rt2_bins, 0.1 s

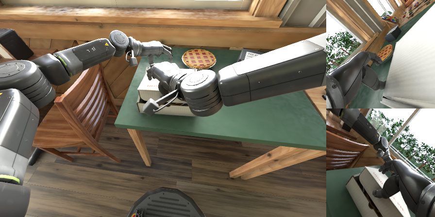R 489 81 125, 37 27 -89, 72 52 46, 63, tips 14 8 125, 23 85 126, 7 86 125, -10 40 66, -21 39 60. L 708 87 68, 28 -35 -89, -41 80 -44, 62, tips 15 -8 124, 23 -85 125, 6 -85 125, -10 -40 66, -21 -39 59. Base. Camera 165 12 441, 59 9 -80, 12 -99 -2

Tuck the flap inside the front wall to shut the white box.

0 128 128 128 128 128 128 128 128 128 128 128 128 128 128 128 128 128 128 128 128 128 128 128 128 128 128 128 128 85 128 128 128 128 128 128 128 128 128 128 128 128 128 128 128 128 128 128
